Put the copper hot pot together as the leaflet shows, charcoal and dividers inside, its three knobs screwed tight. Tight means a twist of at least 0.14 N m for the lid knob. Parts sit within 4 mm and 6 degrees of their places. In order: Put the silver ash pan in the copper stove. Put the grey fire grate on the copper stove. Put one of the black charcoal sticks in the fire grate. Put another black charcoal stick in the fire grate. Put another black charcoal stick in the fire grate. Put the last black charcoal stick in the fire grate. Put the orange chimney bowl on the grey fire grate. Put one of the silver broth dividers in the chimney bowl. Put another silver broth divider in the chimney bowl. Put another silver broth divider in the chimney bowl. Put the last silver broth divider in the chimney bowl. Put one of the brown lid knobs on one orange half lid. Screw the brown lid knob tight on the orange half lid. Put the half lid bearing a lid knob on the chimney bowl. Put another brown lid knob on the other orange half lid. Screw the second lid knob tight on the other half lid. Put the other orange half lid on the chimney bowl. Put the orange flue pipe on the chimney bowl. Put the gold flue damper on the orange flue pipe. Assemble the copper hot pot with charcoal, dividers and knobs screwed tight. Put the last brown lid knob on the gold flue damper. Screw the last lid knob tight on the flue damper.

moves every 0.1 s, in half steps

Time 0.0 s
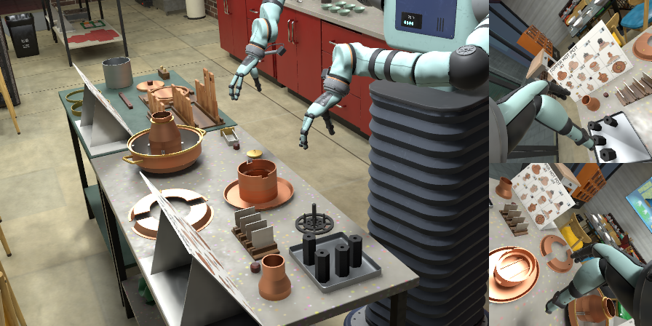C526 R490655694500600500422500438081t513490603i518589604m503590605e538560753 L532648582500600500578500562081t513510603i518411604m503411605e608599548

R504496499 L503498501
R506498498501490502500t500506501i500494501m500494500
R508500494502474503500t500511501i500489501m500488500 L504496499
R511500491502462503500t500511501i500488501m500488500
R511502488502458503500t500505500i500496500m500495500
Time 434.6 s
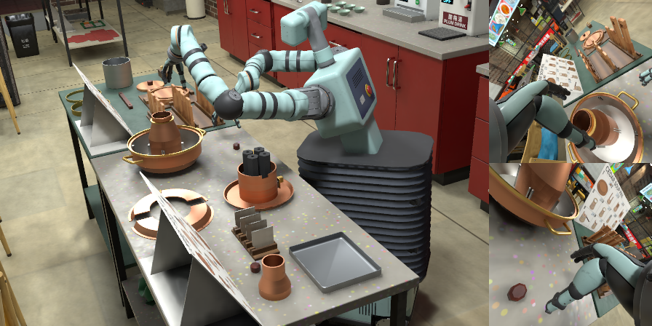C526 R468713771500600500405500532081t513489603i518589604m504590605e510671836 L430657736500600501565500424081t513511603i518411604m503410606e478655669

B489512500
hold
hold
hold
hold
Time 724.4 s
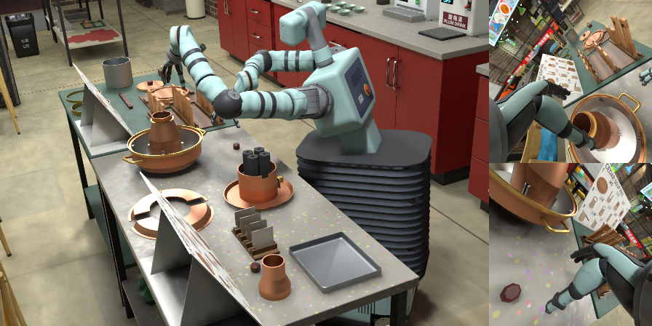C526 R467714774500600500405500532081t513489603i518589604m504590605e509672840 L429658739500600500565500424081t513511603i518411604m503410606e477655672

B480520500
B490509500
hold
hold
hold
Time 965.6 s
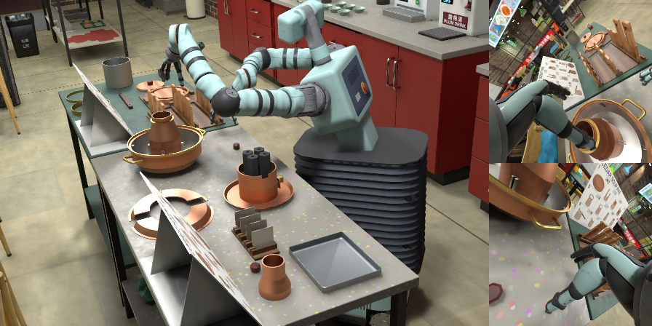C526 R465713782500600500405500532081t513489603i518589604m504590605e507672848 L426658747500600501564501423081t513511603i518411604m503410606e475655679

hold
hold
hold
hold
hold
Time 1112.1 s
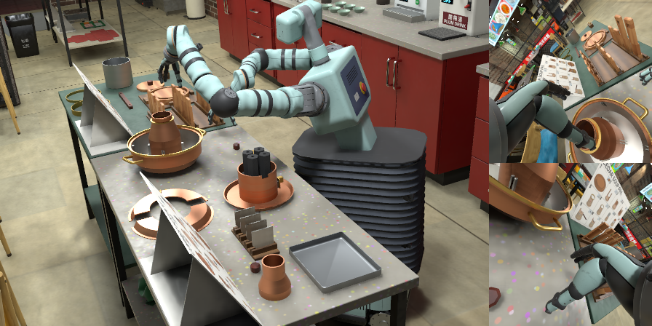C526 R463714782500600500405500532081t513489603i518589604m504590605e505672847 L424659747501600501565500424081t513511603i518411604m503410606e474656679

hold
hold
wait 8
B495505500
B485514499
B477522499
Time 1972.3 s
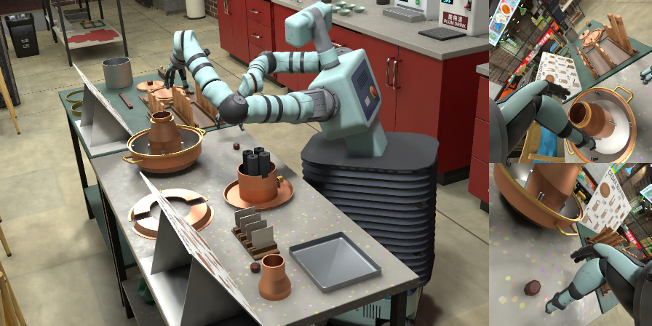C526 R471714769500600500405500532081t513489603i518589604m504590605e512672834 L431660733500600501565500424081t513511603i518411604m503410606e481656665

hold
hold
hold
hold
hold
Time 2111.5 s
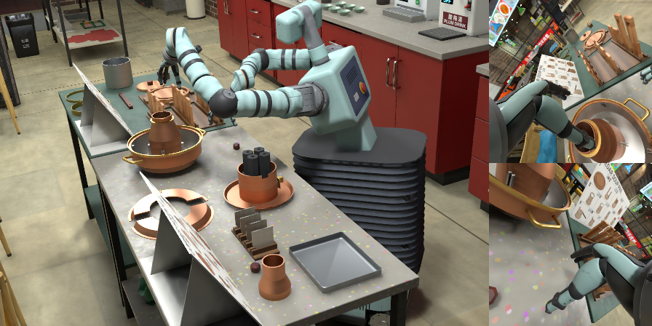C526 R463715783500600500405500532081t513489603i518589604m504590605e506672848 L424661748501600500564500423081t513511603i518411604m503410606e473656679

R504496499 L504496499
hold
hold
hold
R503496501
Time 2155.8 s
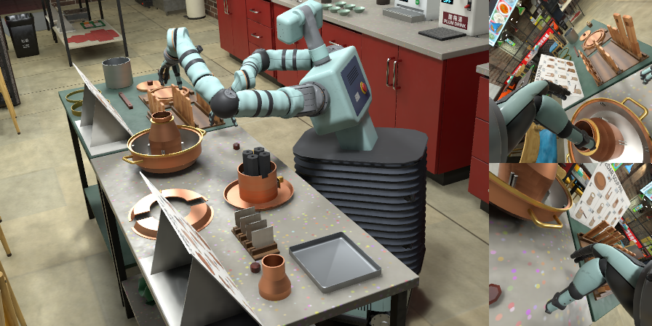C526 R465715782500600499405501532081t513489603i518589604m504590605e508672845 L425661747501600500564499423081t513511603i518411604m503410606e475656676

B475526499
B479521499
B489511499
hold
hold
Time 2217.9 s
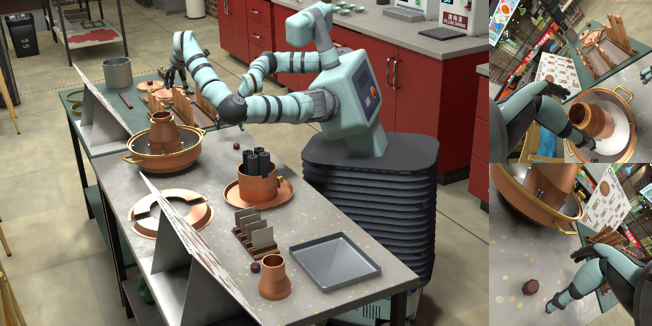C526 R470715771500600500405500532081t513489603i518589604m504590605e513673835 L430661735501600500564500423081t513511603i518411604m503410606e480657667

hold
hold
hold
hold
hold
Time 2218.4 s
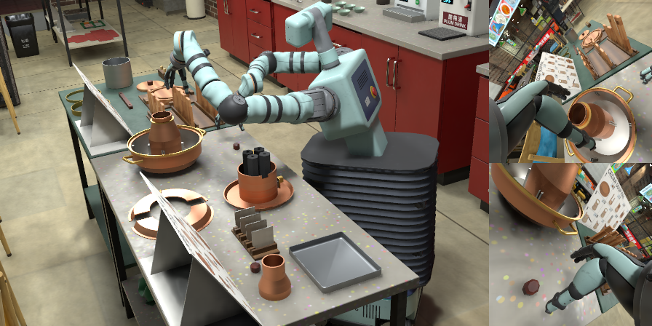C526 R470715770500600500405500532081t513489603i518589604m504590605e513673835 L431661734501600501564500424081t513511603i518411604m503410606e480656666

hold
hold
hold
hold
B501499500
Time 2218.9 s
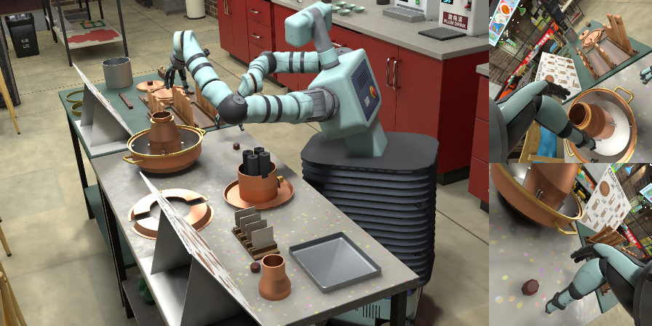C526 R470715770500600500405500532081t513489603i518589604m504590605e513672835 L431661735501600501564500423081t513511603i518411604m503410606e480656666

B508493500
B519484500
B526478499
B525478499
B517485500
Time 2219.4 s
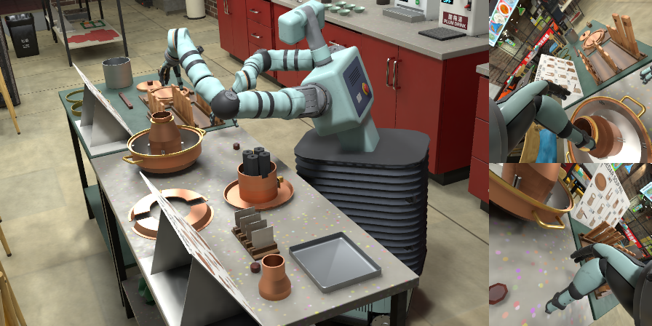C526 R464715783501600499405501533081t513489603i518589604m504590605e507673847 L424661748501600500564499423081t513511603i518411604m503410606e474657678

hold
hold
hold
hold
hold
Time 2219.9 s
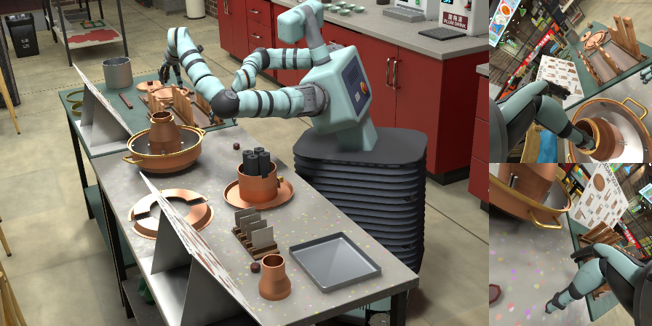C526 R464714783500600500405500532081t513489603i518589604m504590605e506672848 L425660747500600501564500423081t513511603i518411604m503410606e474656679

hold
hold
hold
hold
hold
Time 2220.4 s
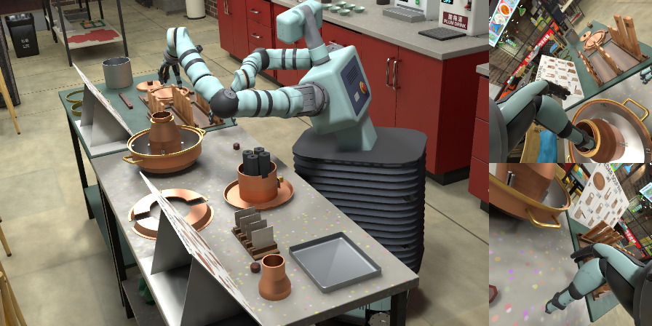C526 R464715784500600500405500532081t513489603i518589604m504590605e506672848 L424660748500600501564500423081t513511603i518411604m503410606e474656679

hold
hold
hold
hold
hold
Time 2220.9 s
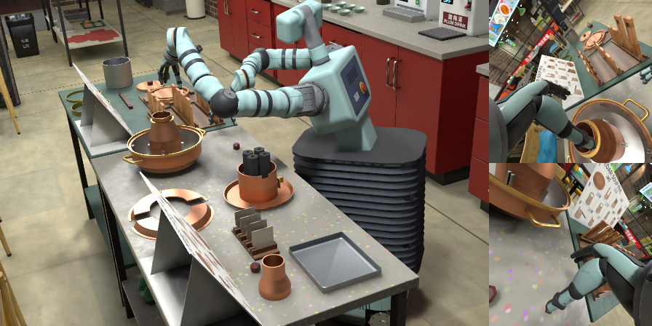C526 R464715784500600500405500532081t513489603i518589604m504590605e506672848 L424661748501600501564500423081t513511603i518411604m503410606e474656679

hold
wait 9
B497503500
B489512501
B480522501
B475526502
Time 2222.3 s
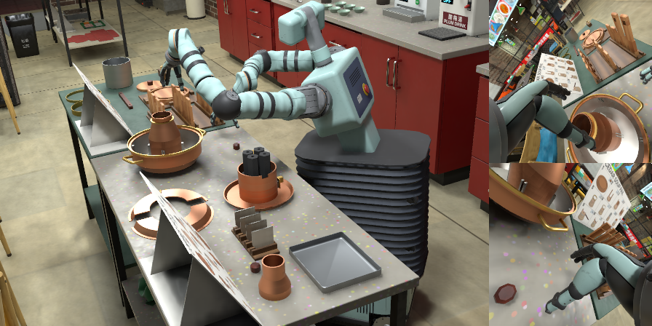C526 R467715776500600499405500532081t513489603i518589604m504590605e508672842 L427661740501600500564500424081t513511603i518411604m503410606e476656672

B479522502
B489512501
hold
hold
hold
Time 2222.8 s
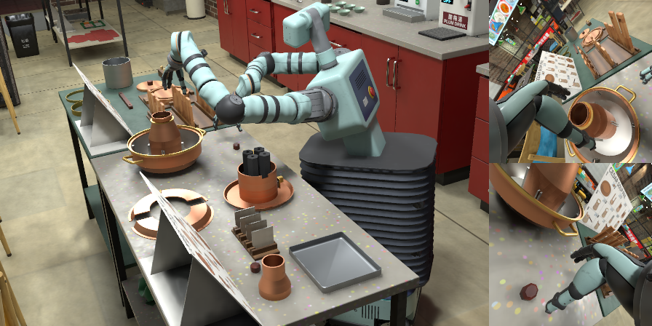C526 R468715770500600499405501532081t513489603i518589604m504590605e511673834 L429661735501600500565499424081t513511603i518411604m503410606e479657665

hold
hold
hold
hold
hold
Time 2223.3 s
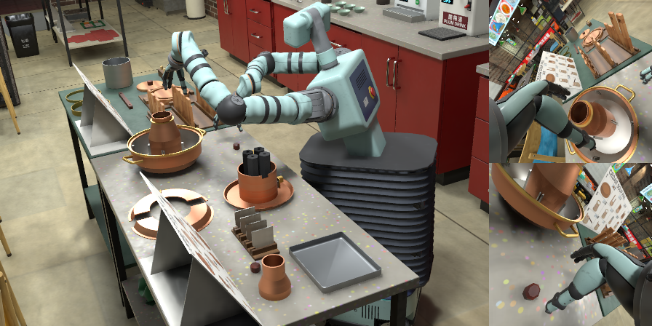C526 R469715769500600500405500532081t513489603i518589604m504590605e511673834 L429661733501600500565500424081t513511603i518411604m503410606e479656665

hold
hold
hold
hold
B502498500
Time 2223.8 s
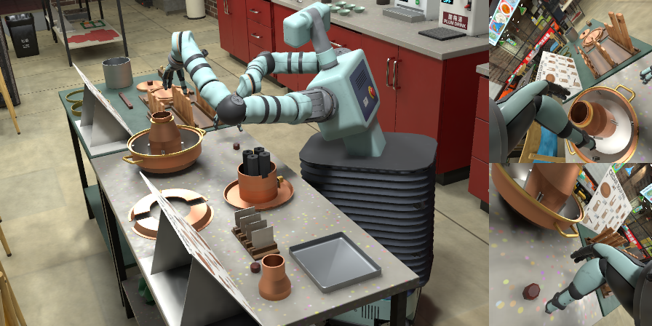C526 R469715769500600500405500532081t513489603i518589604m504590605e511672834 L429661733501600501565500424081t513511603i518411604m503410606e479656665

B509490499
B517479499
B522473499
B520476499
B511486499
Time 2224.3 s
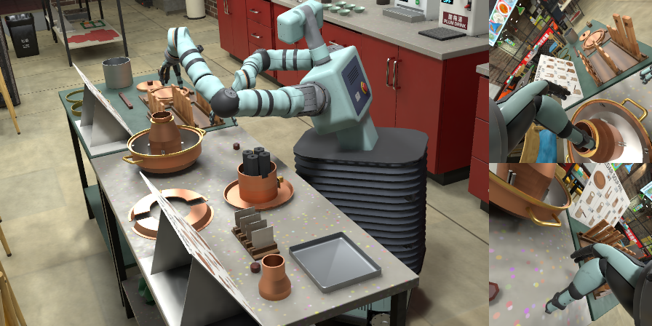C526 R464715785500600499405501532081t513489603i518589604m504590605e507673847 L424661750501600500564499423081t513511603i518411604m503410606e475656678

hold
hold
hold
hold
hold
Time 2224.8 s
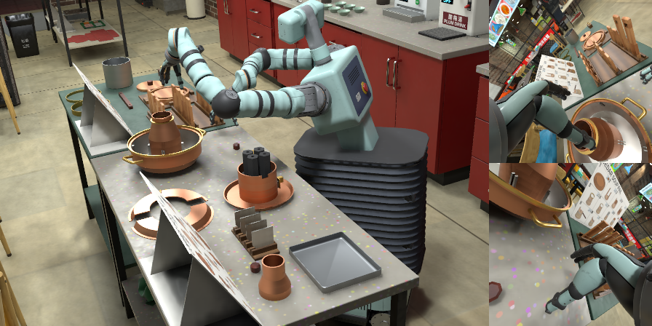C526 R465715783500600500405500532081t513489603i518589604m504590605e507673848 L425661747501600501564500424081t513511603i518411604m503410606e475656679

hold
hold
hold
hold
hold
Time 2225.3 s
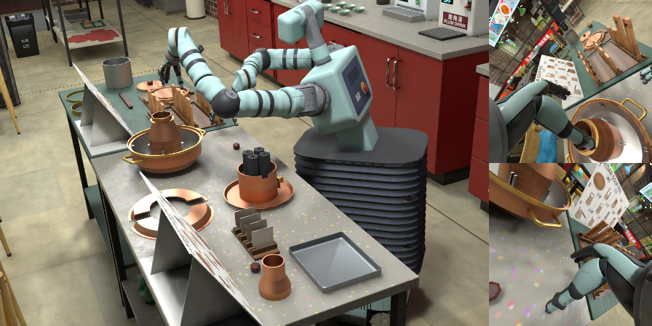C526 R465715783500600500405500532081t513489603i518589604m504590605e507672848 L425661748501600501564500424081t513511603i518411604m503410606e475656679

hold
hold
hold
hold
hold
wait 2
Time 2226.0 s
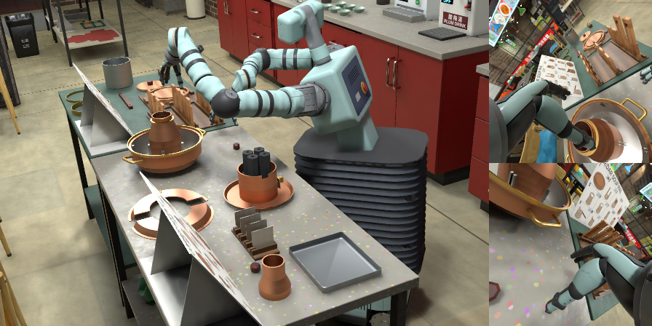C526 R465715783500600500405500532081t513489603i518589604m504590605e507672848 L425661748501600501564500424081t513511603i518411604m503410606e475656679

hold
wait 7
B495506500
B486517501
B478525501
B477526501
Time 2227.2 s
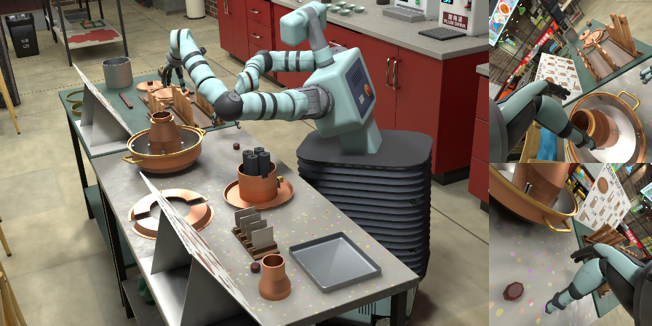C526 R468715773500600500405500532081t513489603i518589604m504590605e510672840 L429661738500600500565500424081t513511603i518411604m503410606e478656670

B484519501
hold
hold
hold
hold
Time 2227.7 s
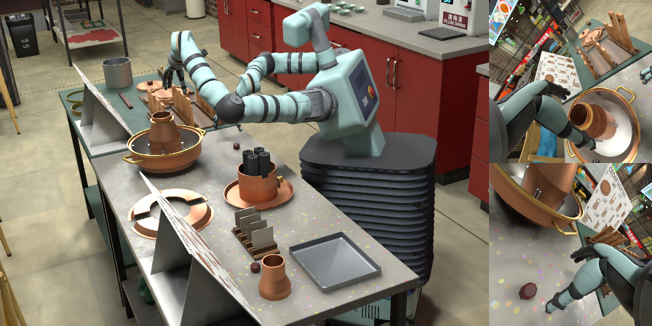C526 R468715771500600499405501532081t513489603i518589604m504590605e511673835 L429661735501600500565499424081t513511603i518411604m503410606e479657665

hold
hold
hold
hold
hold
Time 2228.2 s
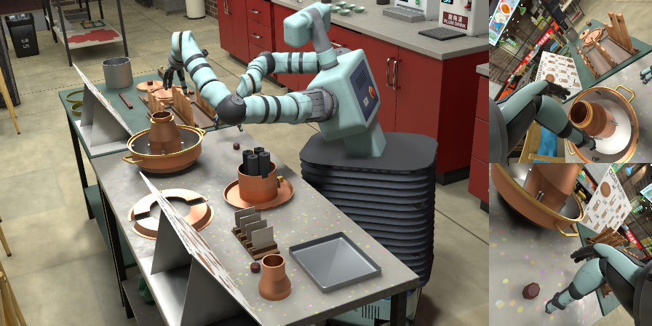C526 R469715769500600500405500532081t513489603i518589604m504590605e511673834 L430661733501600500565500424081t513511603i518411604m503410606e479656665

hold
hold
hold
hold
B503497500
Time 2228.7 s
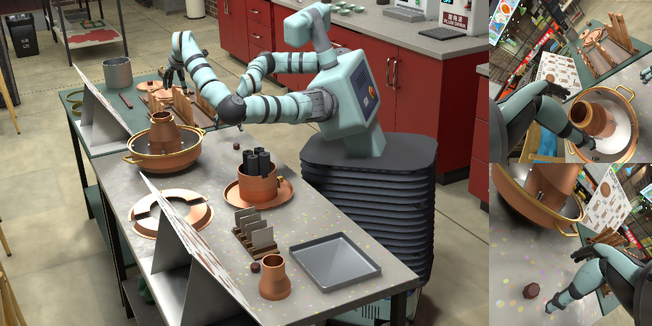C526 R469715769500600500405500532081t513489603i518589604m504590605e511673834 L430661733501600501565500424081t513511603i518411604m503410606e479656665

B511488499
B520479499
B524475499
B520479499
B510489500
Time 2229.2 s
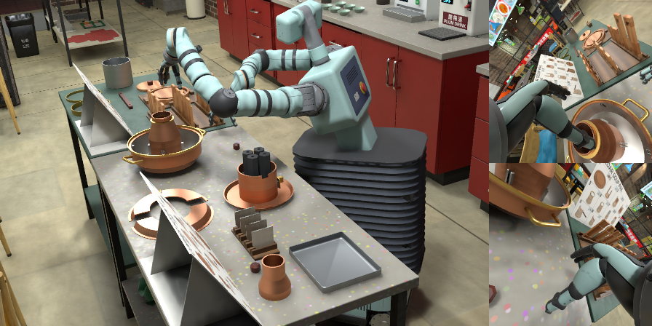C526 R463716785501600499405501532081t513489603i518589604m504590605e507673847 L423661750501600500564499423081t513511603i518411604m503410606e474656678

hold
hold
hold
hold
hold
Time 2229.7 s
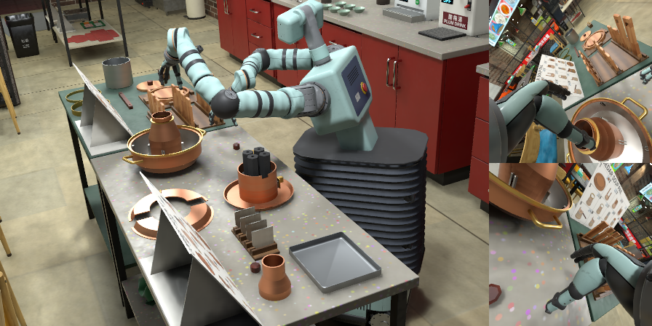C526 R464715783500600500405500532081t513489603i518589604m504590605e506673848 L424661748501600500564500424081t513511603i518411604m503410606e474656679

hold
hold
hold
hold
hold
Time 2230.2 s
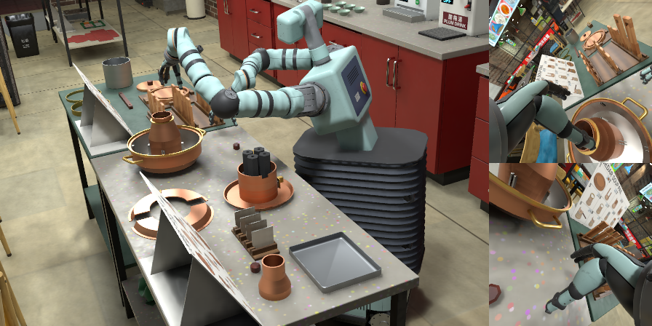C526 R464715783500600500405500532081t513489603i518589604m504590605e506672848 L425661747501600501564500424081t513511603i518411604m503410606e474656679

hold
hold
hold
hold
hold
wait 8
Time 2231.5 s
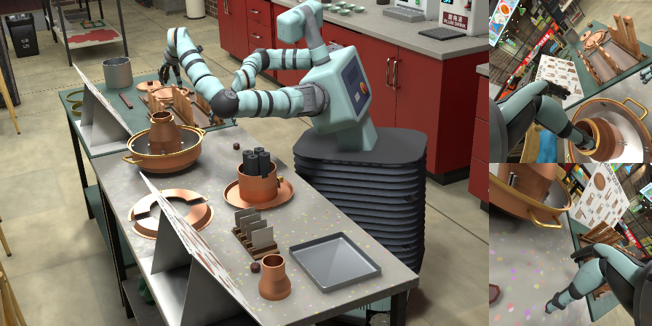C526 R464715783500600500405500532081t513489603i518589604m504590605e506672848 L425661747501600501564500424081t513511603i518411604m503410606e474656679

B497503500
B488512500
B479521499
B475525499
B477523499
